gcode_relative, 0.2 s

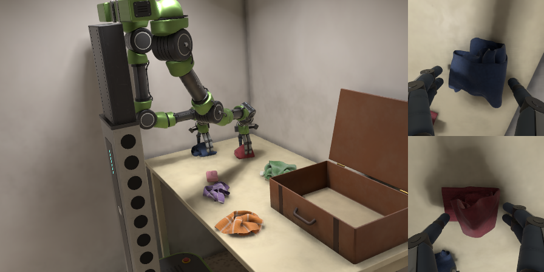R 556 125 45, 0 -1 -100, -18 -98 1, 96, tips 0 -57 146, 12 56 147, -12 56 147. L 395 297 44, 0 0 -100, -4 100 0, 118, tips 0 68 145, 12 -67 147, -12 -67 146. Base. Camera -457 -1692 815, 38 87 -31, 90 -42 -9

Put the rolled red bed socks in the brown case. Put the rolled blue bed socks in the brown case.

T1 G91 G1 X0.1 Y-0.1 Z-9.7 A0.0 B0.0 C0.0 S98.1
T2 G91 G1 X0.3 Y0.0 Z-11.1 A0.0 B0.0 C0.0 S118.2
